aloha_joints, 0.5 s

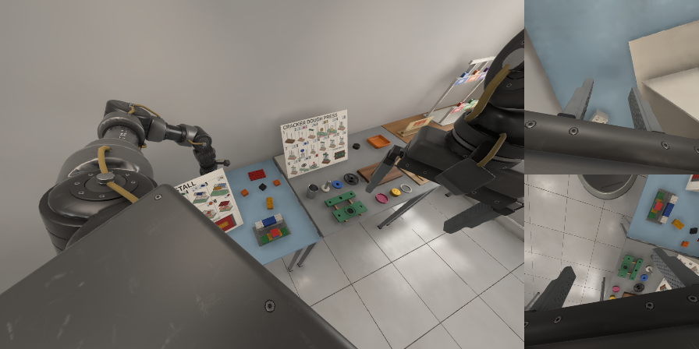R joints 156 3 -128 118 -29 44 -152, 383 -50 550, 0 0 -100, 0 100 0, 110. L joints 64 70 -104 84 -51 -5 -127, 381 579 88, 0 1 -100, -77 -64 0, 51. Torso joints 835. Base. Camera 110 49 806, 50 40 -77, 62 -78 0
[1.112, 1.230, -1.820, 1.472, -0.883, -0.095, -2.215, 0.46, 2.718, 0.044, -2.232, 2.063, -0.508, 0.774, -2.656, 1.00, 0.835, 0.000, 0.000, 0.000]

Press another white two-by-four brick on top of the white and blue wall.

[0.998, 1.346, -1.888, 1.338, -0.691, 0.045, -2.665, 0.46, 2.717, 0.044, -2.234, 2.062, -0.508, 0.773, -2.658, 1.00, 0.835, 0.000, 0.000, 0.000]
